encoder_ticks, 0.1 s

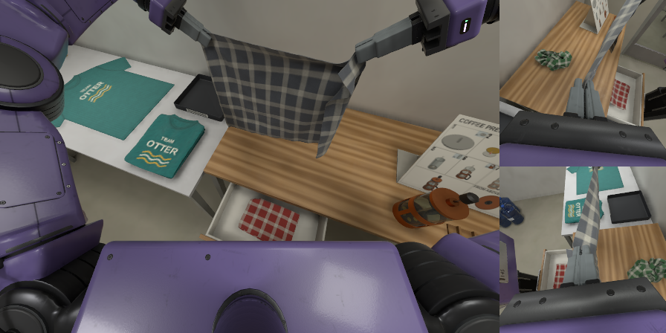R joints 131 74 84 106 115 90 -60, 446 -210 1351, 22 76 -62, 96 -28 -1, 2. L joints 123 19 40 42 48 -110 128, 626 117 1290, -11 -81 -57, -99 14 0, 6. Torso joints 824. Base. Head 0 62. Camera 115 0 1522, 47 0 -88, 0 -100 0
3540,2893,3003,3253,3354,3070,1371,2,3451,2260,2499,2520,2599,800,3503,6,824,0,0,2048,2049,2754

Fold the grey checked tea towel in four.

3539,2891,3003,3247,3356,3074,1362,3,3450,2259,2499,2519,2599,800,3503,6,824,0,0,2048,2049,2754
